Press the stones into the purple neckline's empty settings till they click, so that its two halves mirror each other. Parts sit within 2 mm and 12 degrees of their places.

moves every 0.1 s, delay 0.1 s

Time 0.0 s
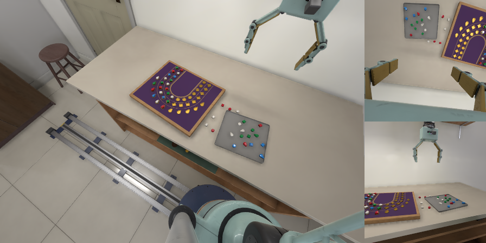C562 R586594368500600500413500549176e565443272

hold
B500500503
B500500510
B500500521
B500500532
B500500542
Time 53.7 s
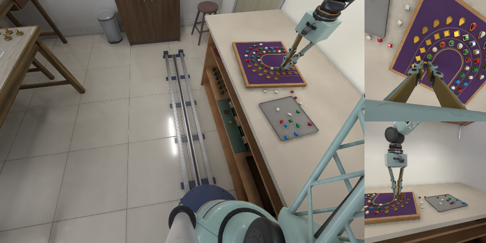C562 R649641418500600500460500592011e607490329

R500505500
R500509500
R500510500
R500506500
R500504500
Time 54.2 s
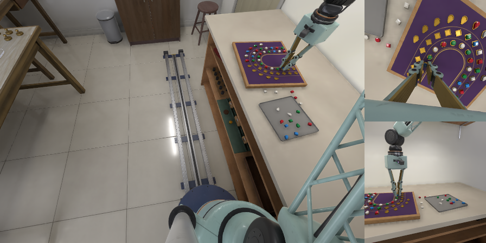C562 R649644418500600500460500592011e607492331

R500504500
R500506500
R500509500
R500513500
R500516500
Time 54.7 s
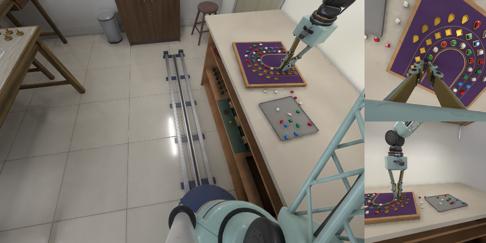C562 R649645418500600501460500592011e608492331

R500520500
R500523500
hold
hold
R500512499
R500503499500500500510
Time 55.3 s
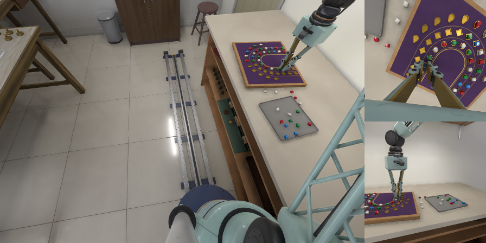C562 R649645418500600501460500592011e607492331

R500501499500500500509
hold
R500500500
R500500500
R500495500
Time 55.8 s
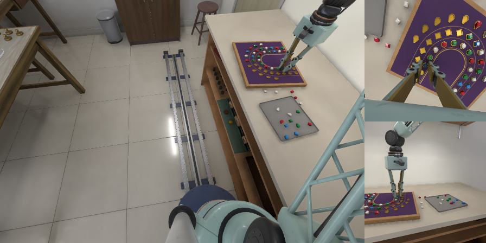C562 R649645418500600500460500592021e607492331

R501488498
R502484490500501500500
R503485479
R504490466500502500500
R506496456500503500500
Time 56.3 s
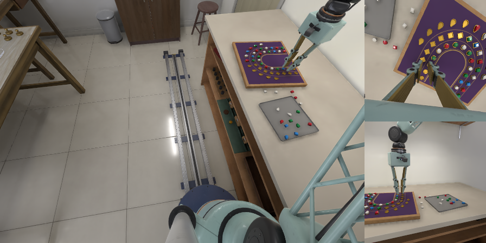C562 R651638409501600501462499592020e607484324

R508500448499503500500
R508500445499503501500
R507502443499503501500
R508505443498504500500
R508509447498504500500
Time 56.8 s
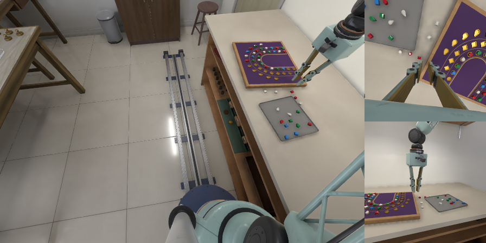C562 R655640378501600502469498595021e609472307

R507511451498503500500
R506511460498502500500
R504510469497502500500
R503508480
R502505488498501500500
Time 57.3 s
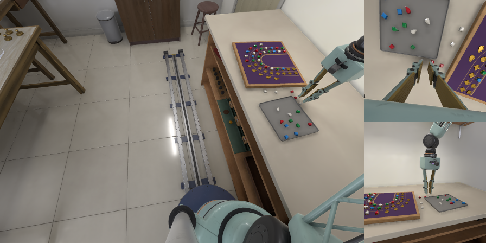C562 R657645361500600501472499596020e613469300

R501503495
hold
R500500500
hold
R500500500
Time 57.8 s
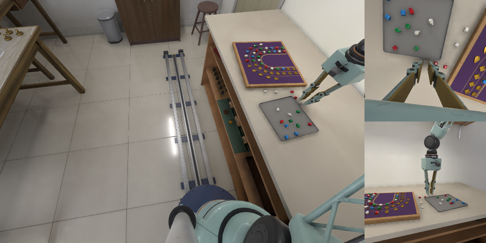C562 R658645360500600500473500596021e613469300

hold
R500503500
R501509500
R502512500
R501511500
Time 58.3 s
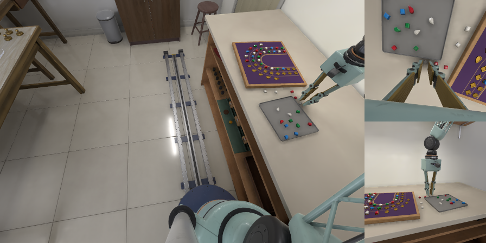C562 R658649360500600500472500596021e615471301

R500506500
hold
hold
R500500500500500500479
hold
hold
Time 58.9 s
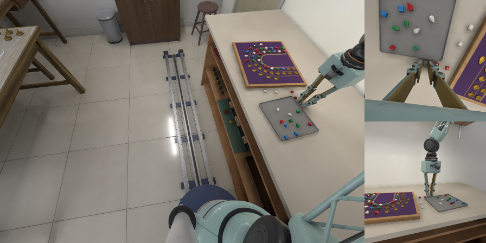C562 R658650360500600500472500596020e615472302

hold
hold
hold
hold
hold
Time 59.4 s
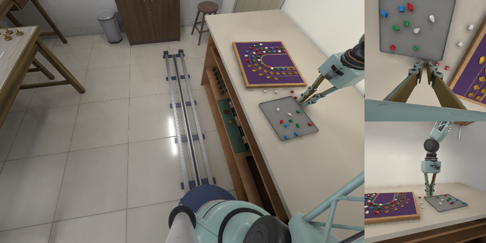C562 R658650360500600500472500596012e615472302

R500492500
R500484502
R500480510
R500483522
R501485535
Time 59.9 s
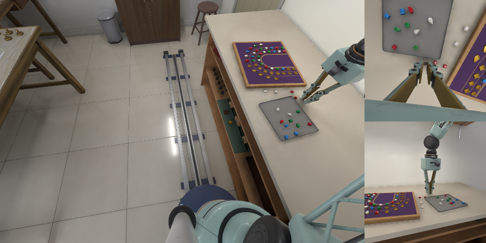C562 R658643364500600500473500596012e612469301

R501486545
R501490553
R502492557
R502496559
R502499558
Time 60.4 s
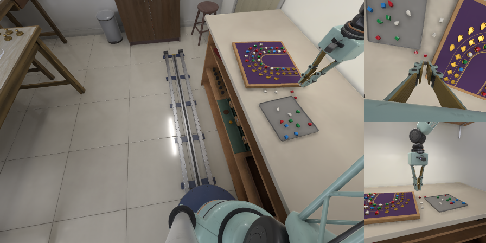C562 R659637388500600498473502596012e611479314

R501501555
R501502550
R501505542
R502508533
R501508522
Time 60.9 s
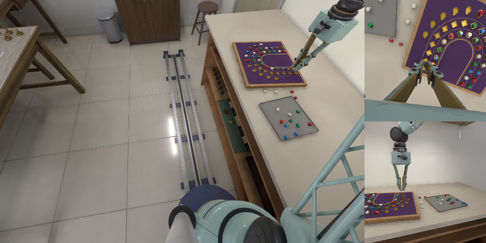C562 R659639415500600498473502596012e612492328

R500507513
R500505506
R500504501
hold
hold
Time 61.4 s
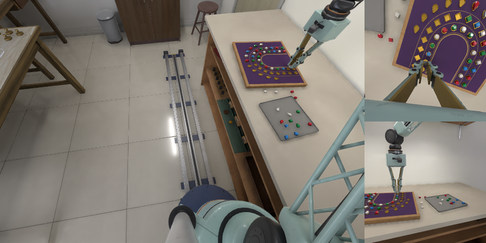C562 R659641419500600500472500596012e612494330

hold
R500504501
R501508501
R501509500
R500506499
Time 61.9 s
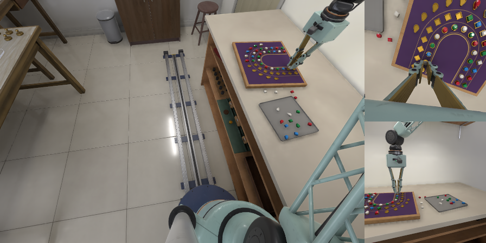C562 R660643419500600500472500596012e613495331

R499504500
R500504500
R500506500
R500509500
R500513500
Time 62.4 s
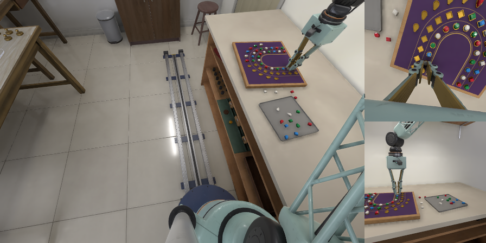C562 R660645419500600500472500596012e613496332

R500516500
R500519500
R500523500
hold
hold
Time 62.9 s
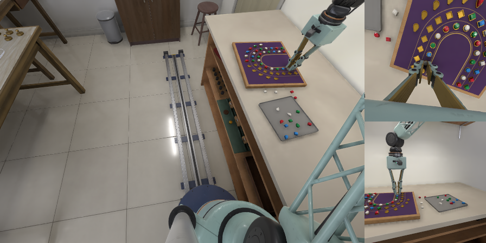C562 R660645420500600500472500596011e614497332

R500512500
R500502500500500499510
R500500500500500499508
hold
hold
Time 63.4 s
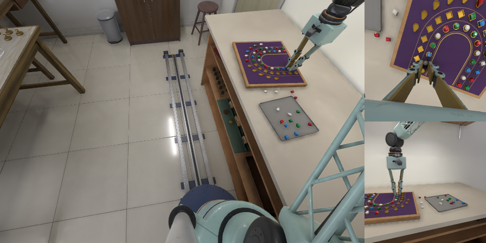C562 R660645419500600500472500596022e613496332

R500499500
R500494500
R500488499
R499484491
R498485482
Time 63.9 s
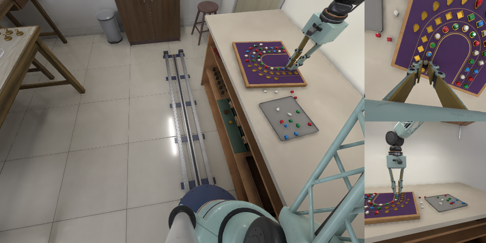C562 R660642418501600500472500596020e612493329

R497490470
R497496463
R497500457
R496500453
R495502451
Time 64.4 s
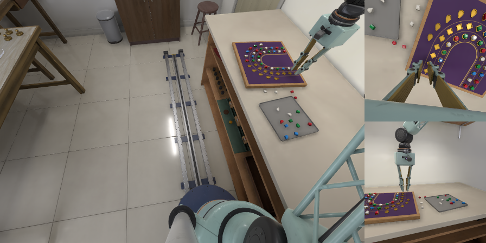C562 R658638400501600501472499596020e611480317

R495505453499500501500
R496509455
R497511459
R497510466
R498510474
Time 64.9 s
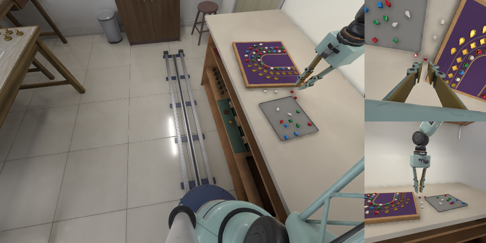C562 R656643375500600502473498596020e611472306

R498508483
R499505490
R500502495
R500501499
hold
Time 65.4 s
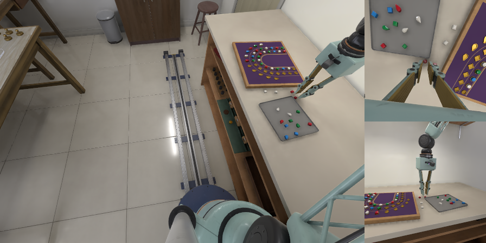C562 R655645370500600501472499596020e612472305

hold
R500506499
R499512499
R499513500
R500509500
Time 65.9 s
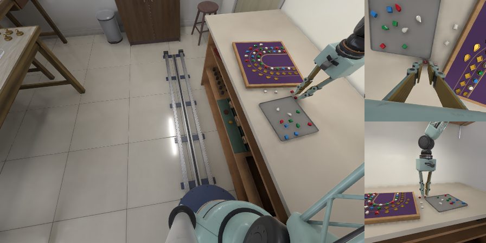C562 R655649370500600500472500596020e613474307

hold
hold
hold
R500500500500500500480
hold
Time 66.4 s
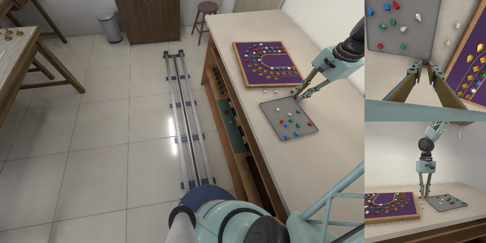C562 R655650370500600500472500596020e613474307

hold
hold
hold
hold
hold
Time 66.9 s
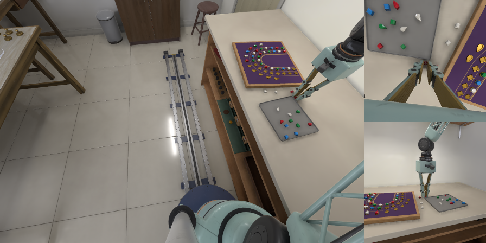C562 R655650370500600500472500596013e613474307

hold
hold
hold
R500492500
R500485502
R502481509
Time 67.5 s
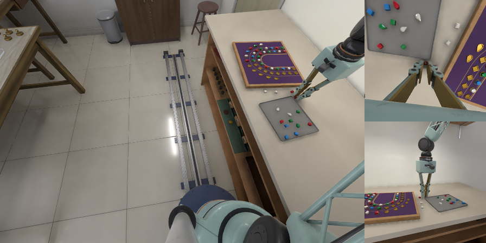C562 R655647370500600501472500596013e612472306

R505483518
R508484529
R510486538
R511489545
R512491548
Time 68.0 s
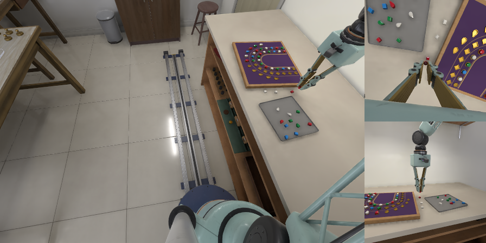C562 R659638386499600499472501596013e612476311

R513495549
R513500548
R512502546
R511502542
R510505535
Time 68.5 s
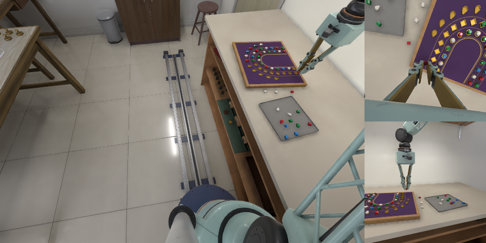C562 R665637410499600498472501596013e615490325

R508508528
R505508519
R502506511
R501505505
R500504501
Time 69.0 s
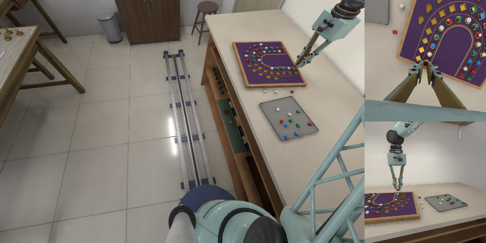C562 R668640419500600500472500596013e617497330

R500502500
hold
hold
R500504500
R500508500
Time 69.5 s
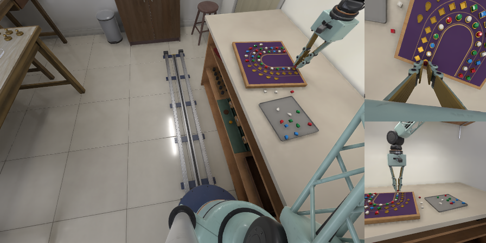C562 R668642419500600500472500596013e617497330

R500509500
R500506500
R500504500
R500504500
R500506500
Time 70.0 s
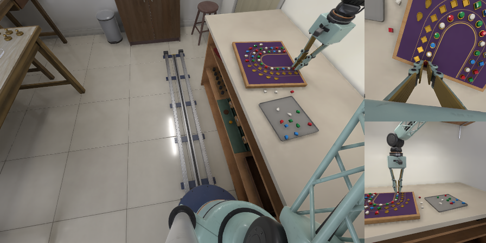C562 R668644419500600500472500596013e618499331

R500509500
R500513500
R500517500
R500521500
R500523500
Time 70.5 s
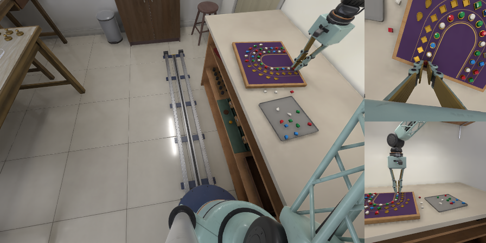C562 R668645420499600500472499596013e619500332

R500524500
hold
hold
R500512500
R500502500500500499510
R500500500500500499507
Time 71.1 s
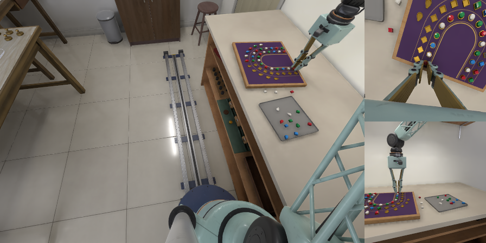C562 R668645419499600500472500596013e618499332

hold
hold
R500498500
R500493500
R499488498500501500500
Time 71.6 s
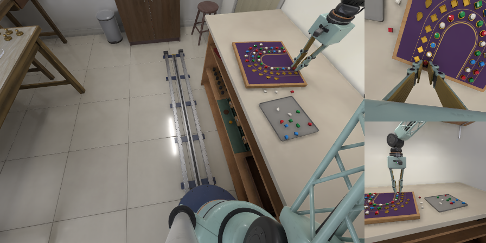C562 R668644419500600500472500596020e618498331

R496485491500505500500
R492486481500510500500
R487490470500515500500
R482496462500518500500
R479500455500519501500
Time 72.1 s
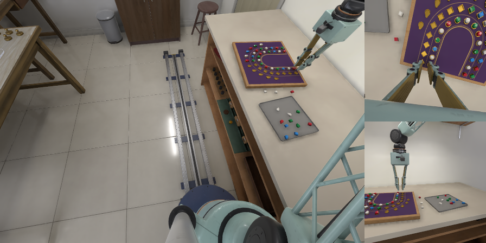C562 R663638407501600501493499600020e613487322

R478500452499519501500
R478500451498520501500
R477499451498520501500
R478499450498520501500
R478499450498519501500
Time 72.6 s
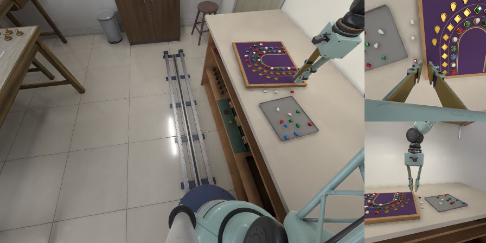C562 R651638381501600502529498596020e606471307

R478500451498519502500
R478501451498520502500
R478500451498520501500
R478500451498519501500
R478502450498519502500
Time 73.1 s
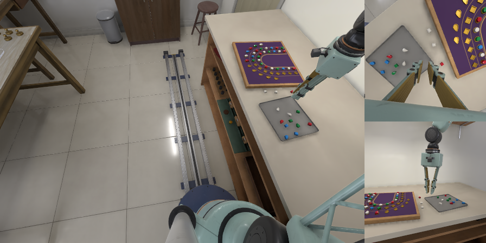C562 R639638355502600502561497579020e600460293

R478506451498520502500
R479509454498520501500
R481510458498519501500
R485511465498517501500
R488510473498514501500
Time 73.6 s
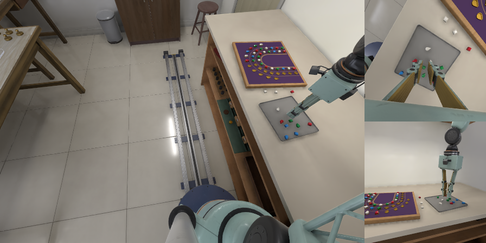C562 R629642333501600502583498555020e597454284

R492507482498510501500
R495505489498506501500
R498503496
R499502499499501501500
R500500500
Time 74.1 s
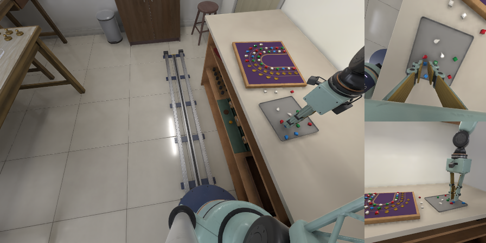C562 R626645326500600501590499543020e597454284

hold
hold
R500505500500498500500
R500509500500497500500
R500510500
